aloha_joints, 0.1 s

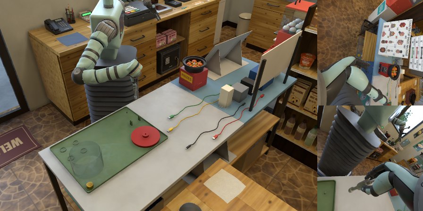R joints -30 57 33 124 147 -118 -36, 187 -392 197, -1 4 -100, 3 100 4, 14, tips 13 25 105, 20 52 105, 5 52 105. L joints -38 71 50 138 132 -68 136, 297 299 374, 36 -93 -8, -39 -23 89, 81, tips 13 10 103, 18 -89 104, 3 -90 105. Torso joints 343. Base. Camera 342 -1691 1063, -1 79 -62, 100 2 1
[-0.661, 1.240, 0.867, 2.400, 2.309, -1.179, 2.375, 1.00, 0.013, 0.010, 0.103, 0.018, -0.089, 0.104, 0.003, -0.090, 0.105, -0.525, 0.998, 0.580, 2.166, 2.563, -2.064, -0.625, 0.18, 0.013, 0.025, 0.105, 0.020, 0.052, 0.105, 0.005, 0.052, 0.105, 0.343, 0.000, 0.000, 0.000]

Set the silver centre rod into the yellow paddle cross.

[-0.662, 1.239, 0.868, 2.400, 2.311, -1.180, 2.373, 1.00, 0.013, 0.010, 0.103, 0.018, -0.089, 0.104, 0.003, -0.089, 0.105, -0.355, 1.106, 0.468, 2.141, 2.579, -1.987, -0.565, 0.00, 0.013, 0.031, 0.103, 0.020, 0.049, 0.104, 0.005, 0.049, 0.105, 0.343, 0.000, 0.000, 0.000]
